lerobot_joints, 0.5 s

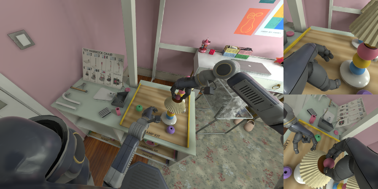R joints 35 80 -74 86 98 -73 -30, 490 -47 260, -1 0 -100, 21 98 0, 21, tips 14 28 124, 24 64 126, 6 65 126, -9 40 61, -21 39 55. L joints 43 -24 -55 111 -17 -39 49, 441 37 87, 39 -55 -74, -87 -49 -8, 58, tips 15 -10 124, 23 -83 126, 6 -83 125, -10 -40 66, -21 -39 59. Torso joints 578. Base. Camera 94 36 678, 63 20 -75, 31 -95 1
{"right_j1.pos": 35.4, "right_j2.pos": 80.1, "right_j3.pos": -74.2, "right_j4.pos": 85.6, "right_j5.pos": 97.8, "right_j6.pos": -72.8, "right_j7.pos": -30.4, "right_grip.pos": 22, "right_thumb_x.pos": 14.2, "right_thumb_y.pos": 28.1, "right_thumb_z.pos": 124.2, "right_index_x.pos": 23.7, "right_index_y.pos": 63.5, "right_index_z.pos": 125.5, "right_middle_x.pos": 6.2, "right_middle_y.pos": 64.7, "right_middle_z.pos": 125.6, "right_ring_x.pos": -9.4, "right_ring_y.pos": 40.3, "right_ring_z.pos": 61.3, "right_little_x.pos": -20.7, "right_little_y.pos": 39.4, "right_little_z.pos": 55.3, "left_j1.pos": 42.9, "left_j2.pos": -24.3, "left_j3.pos": -55.3, "left_j4.pos": 110.5, "left_j5.pos": -17.5, "left_j6.pos": -39.0, "left_j7.pos": 49.2, "left_grip.pos": 60, "left_thumb_x.pos": 15.0, "left_thumb_y.pos": -10.5, "left_thumb_z.pos": 124.4, "left_index_x.pos": 23.4, "left_index_y.pos": -83.5, "left_index_z.pos": 125.6, "left_middle_x.pos": 6.5, "left_middle_y.pos": -83.1, "left_middle_z.pos": 125.1, "left_ring_x.pos": -9.8, "left_ring_y.pos": -40.0, "left_ring_z.pos": 66.3, "left_little_x.pos": -21.3, "left_little_y.pos": -39.0, "left_little_z.pos": 59.3, "t1.pos": 578.1, "forward.pos": 0.0, "left.pos": 0.0, "turn_left.pos": 0.0}

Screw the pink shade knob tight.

{"right_j1.pos": 36.1, "right_j2.pos": 86.2, "right_j3.pos": -81.7, "right_j4.pos": 104.2, "right_j5.pos": 63.9, "right_j6.pos": -71.0, "right_j7.pos": 44.0, "right_grip.pos": 6, "right_thumb_x.pos": 15.5, "right_thumb_y.pos": 40.9, "right_thumb_z.pos": 120.9, "right_index_x.pos": 23.0, "right_index_y.pos": 59.5, "right_index_z.pos": 124.1, "right_middle_x.pos": 6.0, "right_middle_y.pos": 58.5, "right_middle_z.pos": 123.5, "right_ring_x.pos": -10.0, "right_ring_y.pos": 40.8, "right_ring_z.pos": 57.8, "right_little_x.pos": -20.7, "right_little_y.pos": 39.9, "right_little_z.pos": 52.5, "left_j1.pos": 43.0, "left_j2.pos": -24.2, "left_j3.pos": -55.4, "left_j4.pos": 110.6, "left_j5.pos": -17.5, "left_j6.pos": -39.1, "left_j7.pos": 49.2, "left_grip.pos": 61, "left_thumb_x.pos": 15.1, "left_thumb_y.pos": -10.6, "left_thumb_z.pos": 124.4, "left_index_x.pos": 23.6, "left_index_y.pos": -83.0, "left_index_z.pos": 125.6, "left_middle_x.pos": 6.5, "left_middle_y.pos": -82.6, "left_middle_z.pos": 125.1, "left_ring_x.pos": -9.7, "left_ring_y.pos": -40.1, "left_ring_z.pos": 66.1, "left_little_x.pos": -20.6, "left_little_y.pos": -39.3, "left_little_z.pos": 59.1, "t1.pos": 577.4, "forward.pos": -0.1, "left.pos": 0.2, "turn_left.pos": 0.0}
